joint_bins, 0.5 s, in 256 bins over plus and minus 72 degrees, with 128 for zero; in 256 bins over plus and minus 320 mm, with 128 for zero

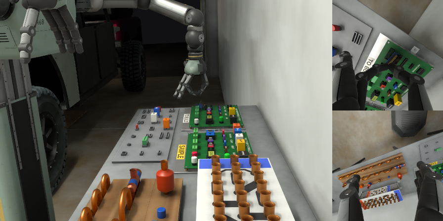R joints 160 58 -143 124 -84 32 51, 405 -358 374, 0 0 -100, 0 100 0, 126, tips 0 -75 145, 23 74 147, 0 74 147, -23 74 147. L joints 89 72 -109 95 -71 -2 -24, 462 475 85, -1 0 -100, 74 67 -1, 0, tips 0 10 142, 23 -88 141, 0 -4 140, -23 -88 140. Torso joints 759. Base. Camera 928 -999 448, -37 89 -27, 93 37 -6

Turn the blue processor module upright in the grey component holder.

128 128 128 128 128 128 128 255 128 128 128 128 128 128 128 128 128 128 128 128 122 115 125 101 136 136 76 1 128 130 130 128 123 124 128 125 131 128 121 123 128 128 128 128
